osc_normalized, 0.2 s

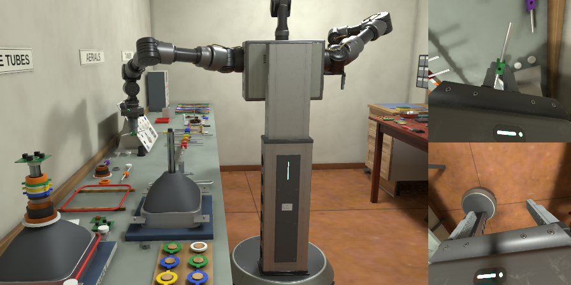R 399 -358 312, 0 -1 -100, 11 -99 1, 110. L 80 719 147, -1 1 -100, 52 85 0, 17. Base. Camera -1772 337 516, 97 -1 -23, -1 -100 -2

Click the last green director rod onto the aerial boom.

[0.000, 0.000, 0.000, 0.000, 0.000, 0.000, -1.00, 0.000, 0.000, 0.000, 0.000, 0.000, 0.000, 1.00, 0.002, 0.000, 0.001]
